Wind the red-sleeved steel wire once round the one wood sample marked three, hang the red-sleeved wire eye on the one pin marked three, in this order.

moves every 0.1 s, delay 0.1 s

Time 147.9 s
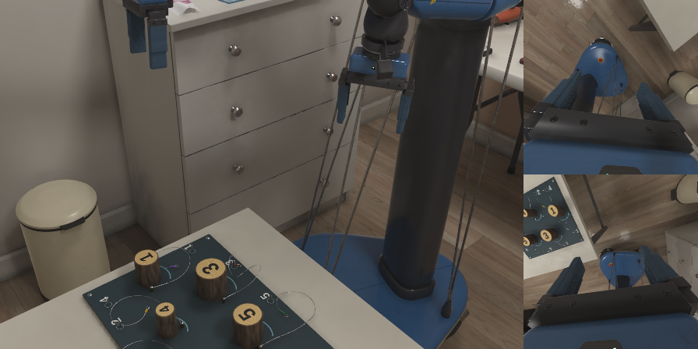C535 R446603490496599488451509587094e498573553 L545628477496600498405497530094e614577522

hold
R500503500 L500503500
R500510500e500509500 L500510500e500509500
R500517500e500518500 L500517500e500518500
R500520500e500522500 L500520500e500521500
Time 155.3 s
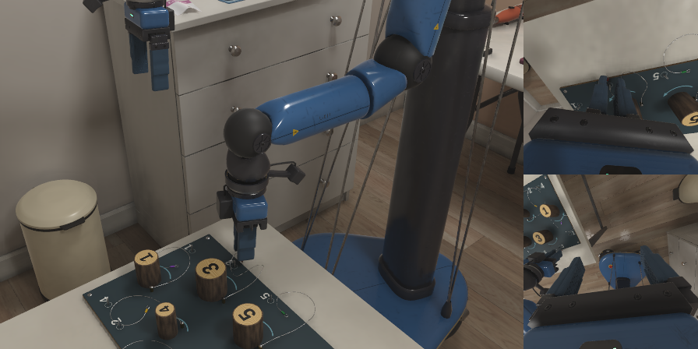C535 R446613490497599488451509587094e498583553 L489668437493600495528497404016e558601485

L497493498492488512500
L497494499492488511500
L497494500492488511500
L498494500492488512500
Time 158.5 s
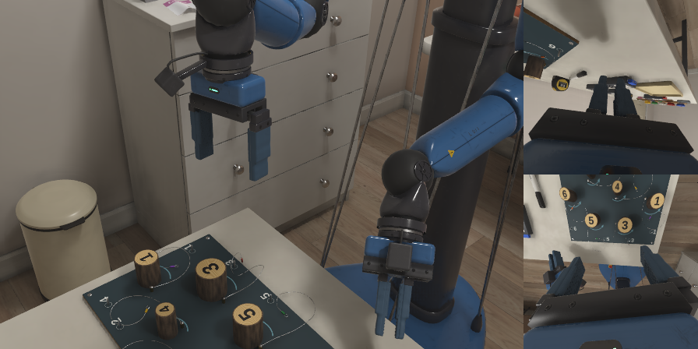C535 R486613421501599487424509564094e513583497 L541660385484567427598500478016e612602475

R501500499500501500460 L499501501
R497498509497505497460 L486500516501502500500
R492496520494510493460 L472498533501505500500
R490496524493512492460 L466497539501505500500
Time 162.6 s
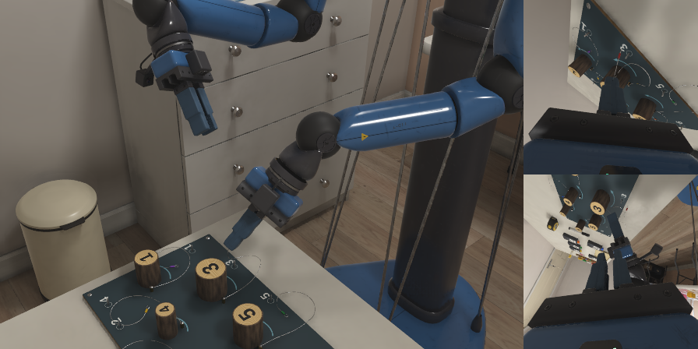C535 R474621456538569439550540577014e515600537 L483659431435572476573551454000e598602466

R504513500502510489500 L499497501512504511500
R504514499503510489500 L499498502513504511500
R504516498503510489500 L499498503513505511500
R505518497503510488500 L499498502513505511500
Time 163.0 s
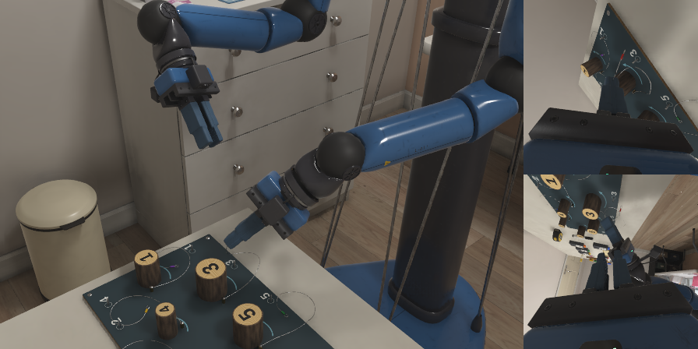C535 R476627455540565435568527569014e518600539 L483658432422562494559570461000e600602466

R506518495504510488500 L499499502513505512500
R507519494504509489500 L499499502513505512500
R508520493504509489500 L499499502513505511500
R509521492505510489500 L498499503513505511500
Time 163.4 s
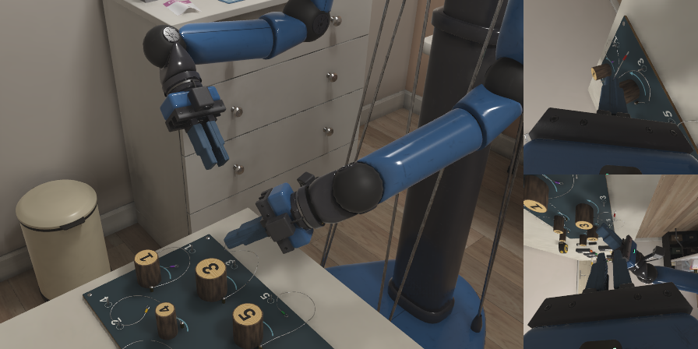C535 R479636453542562433580509559014e519601539 L483657433413547511543586473000e599602465

R509522491505510489500 L498500503513505511500
R510524489505509489500 L499500502513505512500
R511524488506509490500 L499500503513505511500
R510523488506509491500 L498500502512505510500
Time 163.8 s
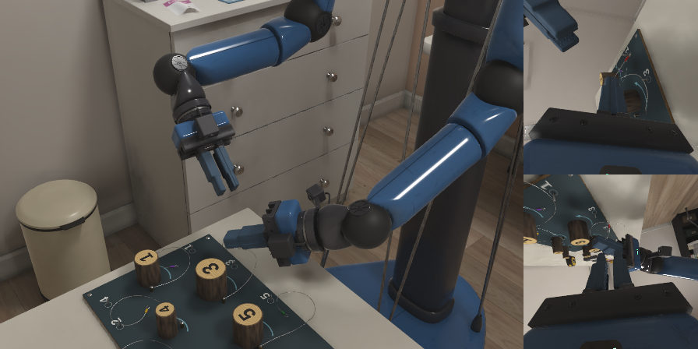C535 R483646449543560432587492548014e520601539 L482658434408530524527595487000e594602461

R506514493504505494500 L499499501507503507500
hold
hold
hold
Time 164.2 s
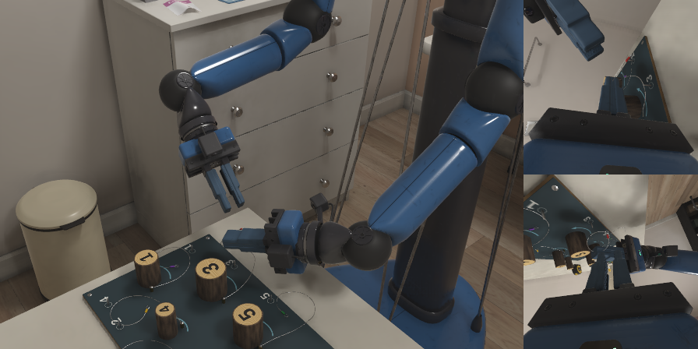C535 R485651446543560433589484542014e519601537 L482658434407520530519598494000e589601457

hold
R500500500
R500500500
hold
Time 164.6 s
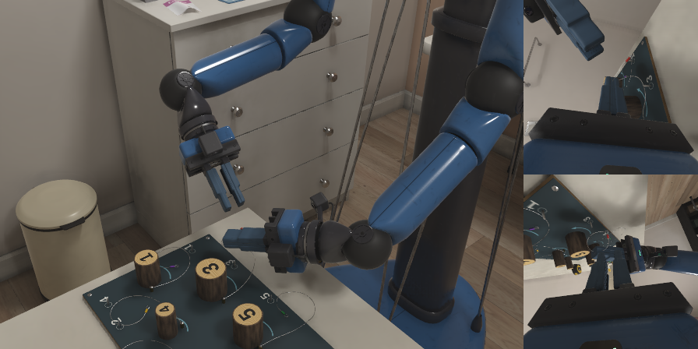C535 R485650446542560433589484542014e520601538 L482658434407520530519598494000e589601457

hold
hold
hold
hold
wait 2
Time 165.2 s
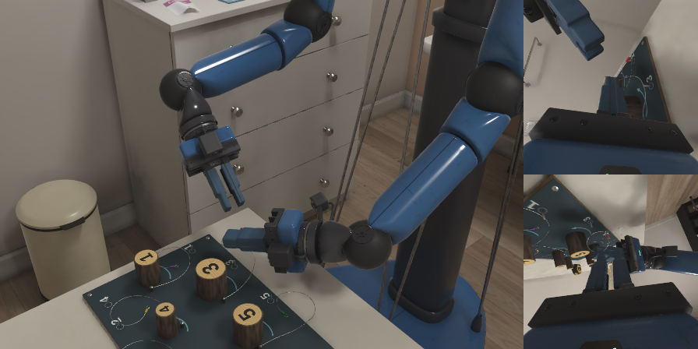C535 R485650446542560433589484542014e520601538 L482658434407520530519598494000e589601457

hold
hold
hold
hold
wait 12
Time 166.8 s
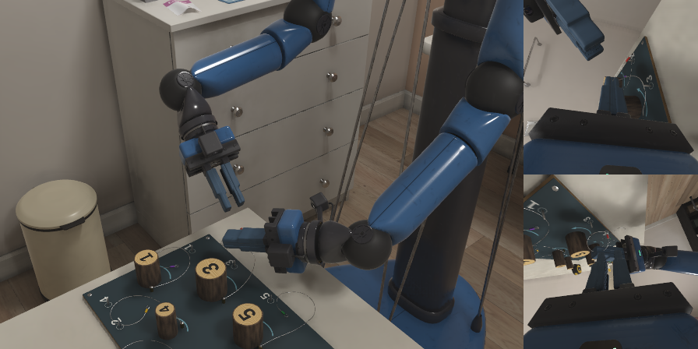C535 R485650446542560433589484542014e520601538 L482658434407520530519598494000e589601457

hold
hold
hold
hold
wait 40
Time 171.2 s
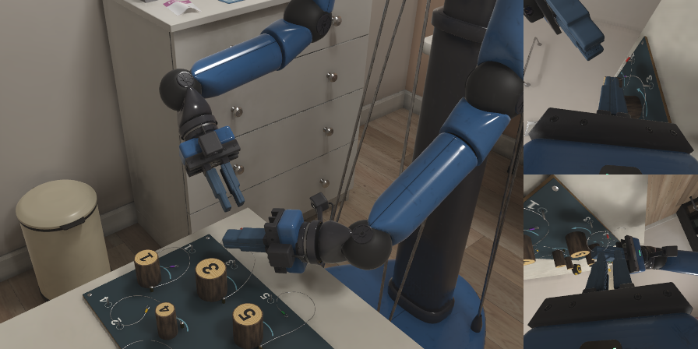C535 R485650446542560433589484542014e520601538 L482658434407520530519598494000e589601457

hold
hold
hold
hold
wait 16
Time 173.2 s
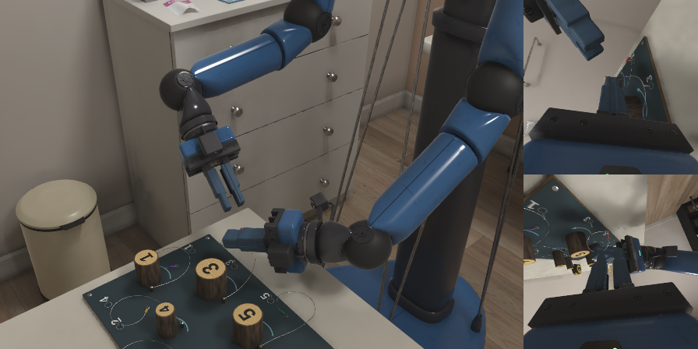C535 R485650446542560433589484542014e520601538 L482658434407520530519598494000e589601457

hold
hold
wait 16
R500500500499501500500
R502503500494502499500
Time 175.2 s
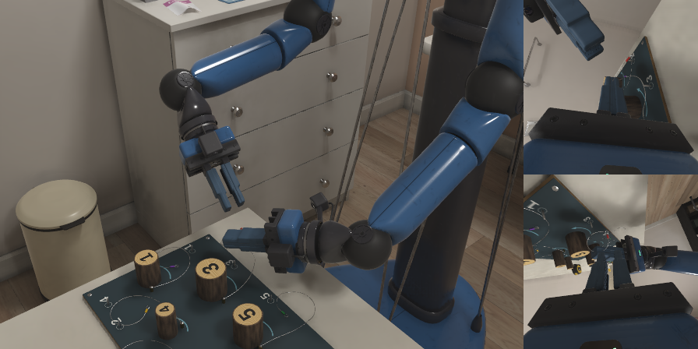C535 R485650446542560432589484542014e520601538 L482658434407520530519598494000e589601457

R503507499489503497500
R504509498488504496500
R503508497488504496500
R503507496487504497500
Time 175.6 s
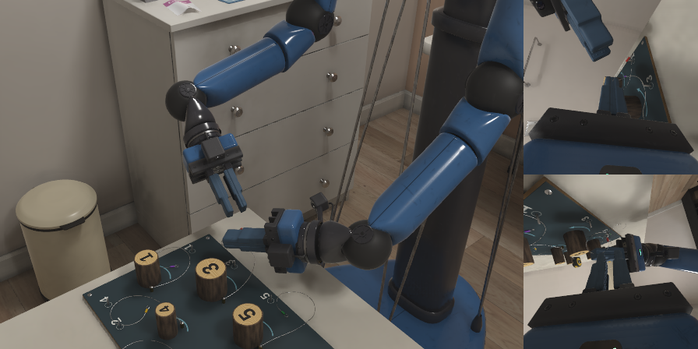C535 R487654445541547422591486540014e521601540 L482658434407520530519598494000e589601457

R503507495488504497500
R503508495492502498500
R502507496497501499500
R501505498
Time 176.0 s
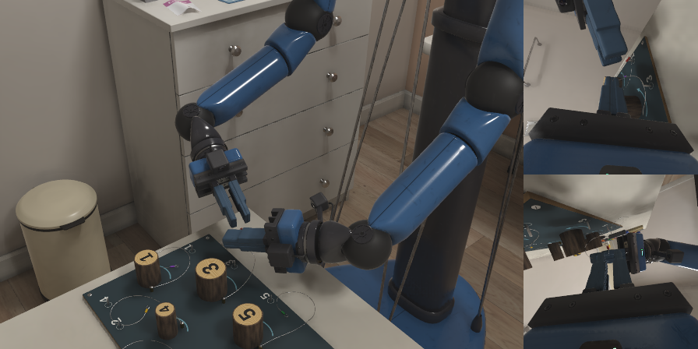C535 R488657443540533414592488538014e520601538 L482658434407520530519598494000e589601457

R501502500
hold
hold
hold
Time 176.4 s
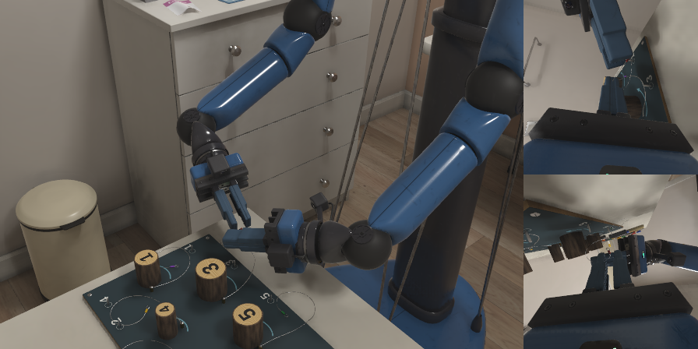C535 R488658443539533414592488537014e519601538 L482658434407520530519598494000e589601457

hold
hold
hold
hold
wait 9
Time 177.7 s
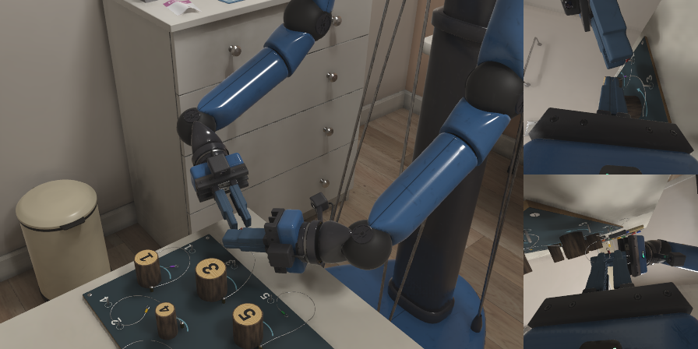C535 R488658443539534414592488537014e519601538 L482658434407520530519598494000e589601457

hold
hold
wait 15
R500499500500500500486
hold
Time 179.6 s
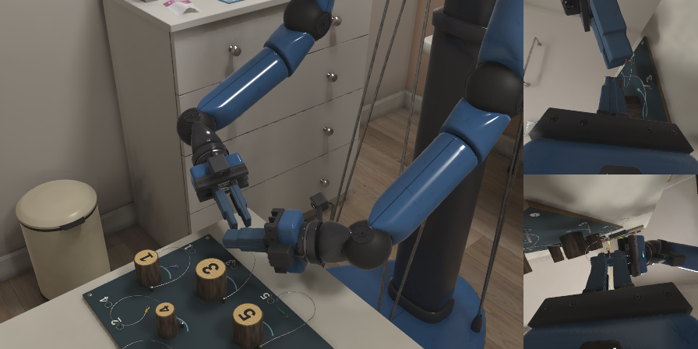C535 R488658443539534414592488537014e520601538 L482658434407520530519598494000e589601457

hold
hold
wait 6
L500500500500500500513
hold
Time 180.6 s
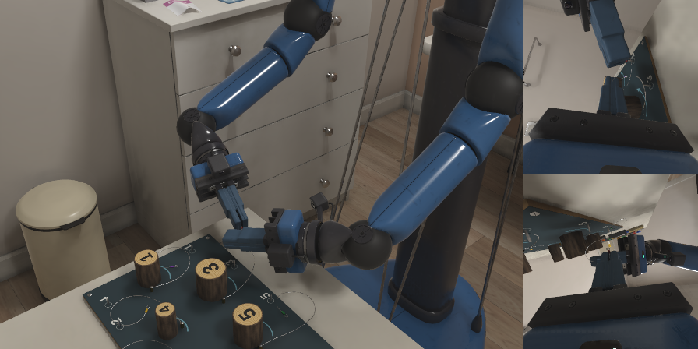C535 R488658443539534414592488537002e520601538 L482658434407520530519598494000e589601457

hold
hold
hold
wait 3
R497497500503500502500 L507498498500500498500
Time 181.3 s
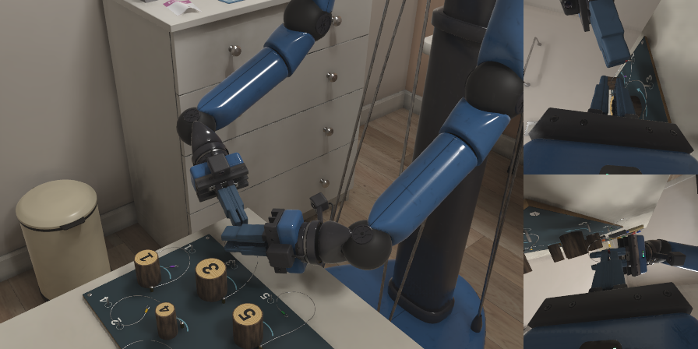C535 R488658443539534414592488537002e520601538 L482658434407520530519598494013e589601457

R491490501509501506500 L519495494499500496500
R486487501513502508500 L528494492498500494500
R481489500514502509500 L529494491497500491500
R477492497514503509500 L528494491496500489500
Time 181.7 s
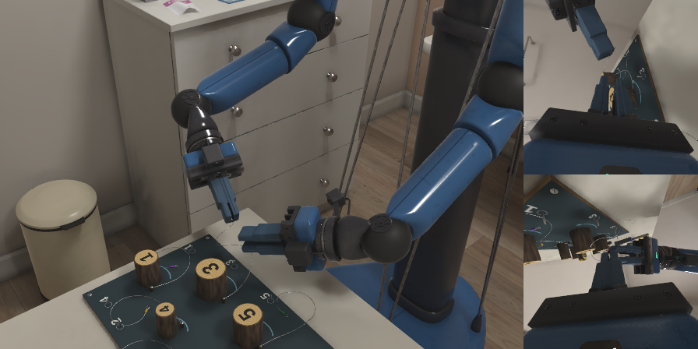C535 R482653443533552421594492534002e521601539 L492655431409530529529595491013e598602463

R473495493514504509500 L527495491496500488500
R471500488514504508500 L526496491496500488500
R471505483513505508500 L526495491496500488500
R474509478511506507500 L527495491496500488500
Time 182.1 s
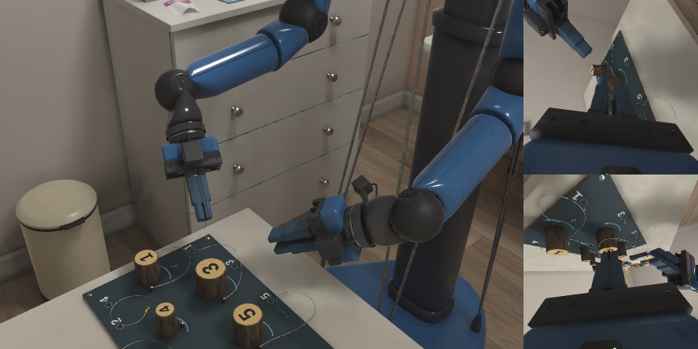C535 R471653439522569431596497528002e517600535 L503653427415546527544589486013e603602468

R478511474510507505500 L528495492497500489500
R483511471510507503500 L528495492497500489500
R489510469509507502500 L528495491496501488500
R494507475507506502500 L521496493497501491500
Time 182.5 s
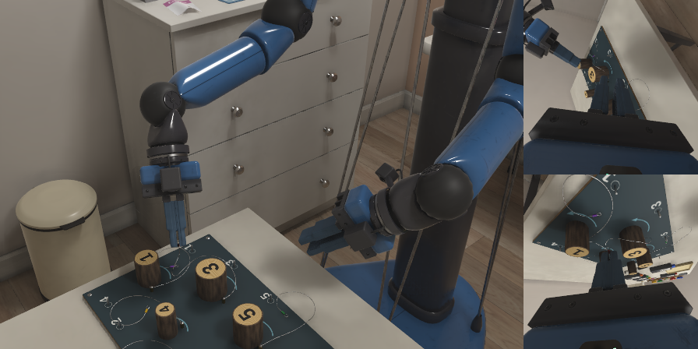C535 R462658425510581442599500516002e507593518 L517651423426564523561577481013e607602473

R497503489 L509498497499500496500
hold
hold
hold
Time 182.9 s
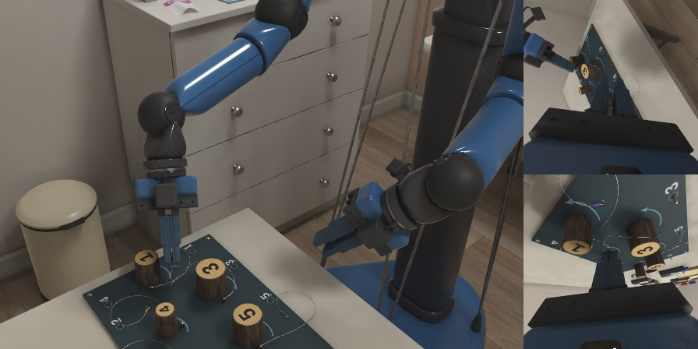C535 R461659422507583444599501514002e506591515 L520650422429567522564575480013e607602474

hold
hold
R500501500 L499500500
hold
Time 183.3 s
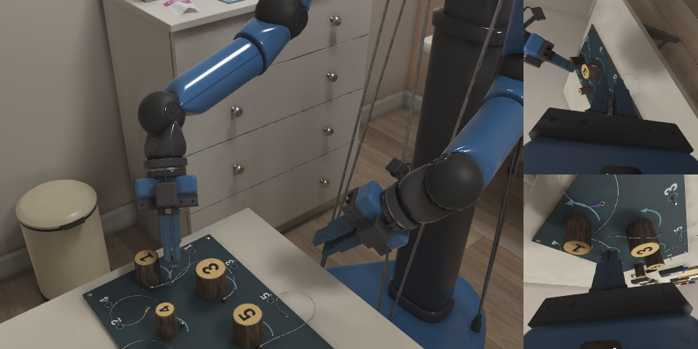C535 R461659422507583444599501514002e506591515 L520650422429566522564575480013e607602474

hold
R500499500
hold
R500500498
R502504487503503500500
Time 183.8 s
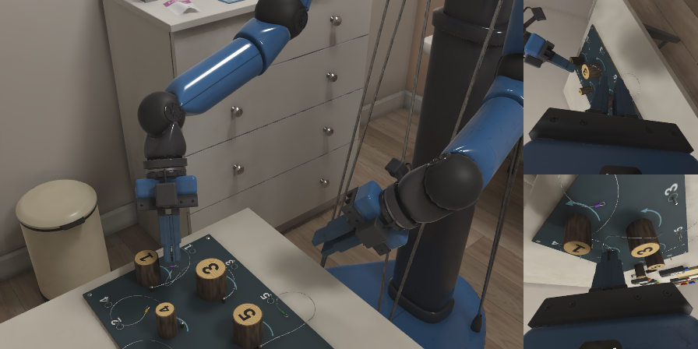C535 R461659422507582444599500514002e505591515 L519650422429566522563575480013e607602474

R505507477505506500500
R509506473506506500500
R513506474506506500500
R517505477504506500500
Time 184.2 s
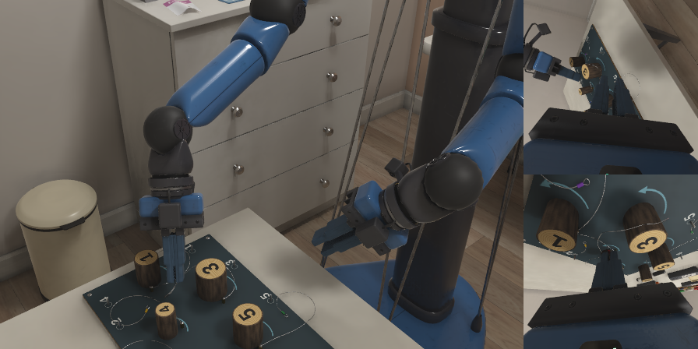C535 R464662412503586450600499506002e504586506 L519650422429567522564575480013e607602474

R521504481502506500500
R525503486501505500500
R528502491501504501500
R530502500500503500500
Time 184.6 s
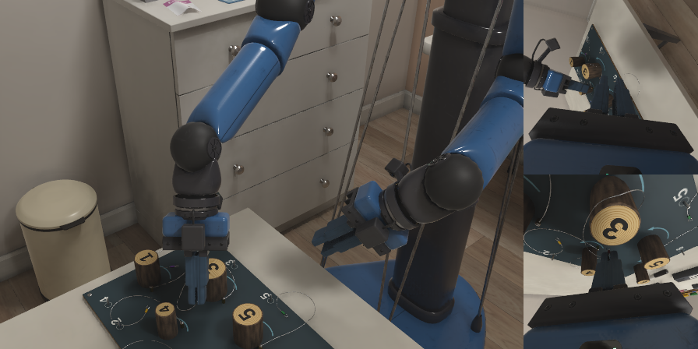C535 R476665404499588453600500497002e509583499 L519650422429566522563575480013e607602474

R529501506500503500500
R525502513500503500500
R522502519499502500500
R516503525498502500500
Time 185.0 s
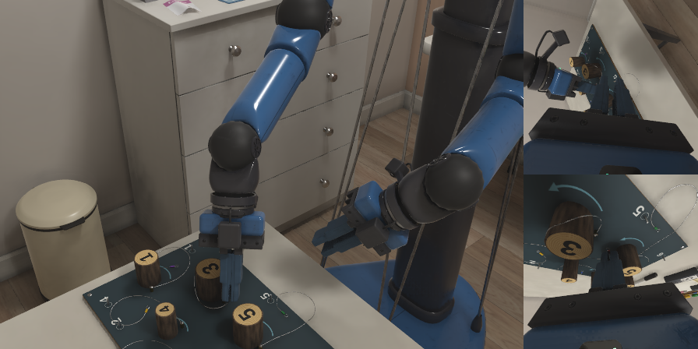C535 R487665410496588453600500492002e517591509 L519650422429566523563575480013e607602474

R511503528499502500500
R504504528499502500500
R498504527500502500500
R493504524
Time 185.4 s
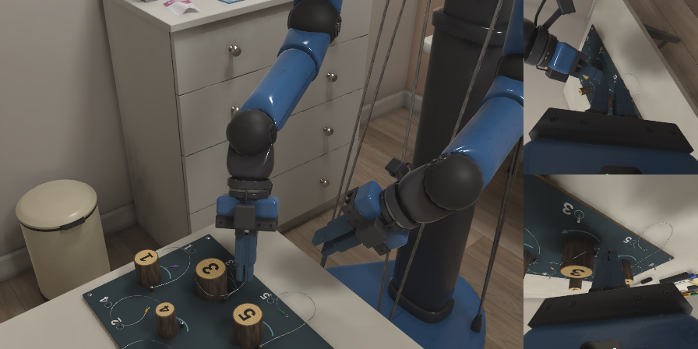C535 R490667421495587452599500489002e521597520 L519650422429566522563575480013e607602474

R489505521500501500500
R488505517500502500500
R489503512
R493502506
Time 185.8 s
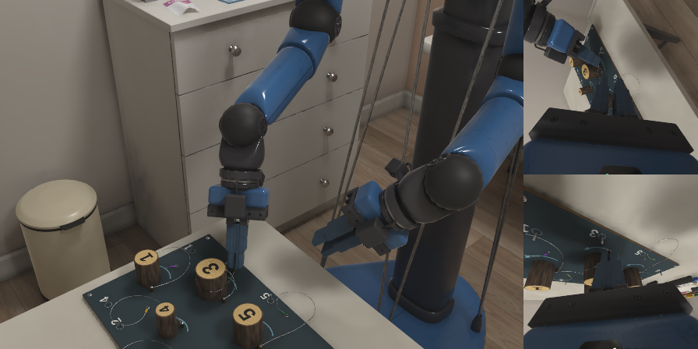C535 R484669430494587452599500487002e523599528 L519650422429566522563575480013e607602474

hold
hold
hold
R501500500
R501501501
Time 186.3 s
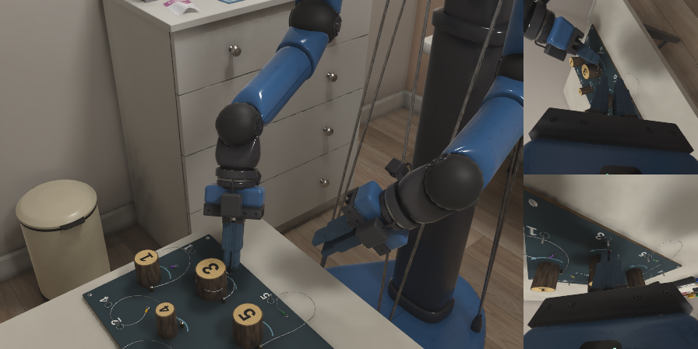C535 R484669430494588452599500487002e522599528 L519650422429566522563575480013e607602474

hold
R500502500
R500503500
R500503500
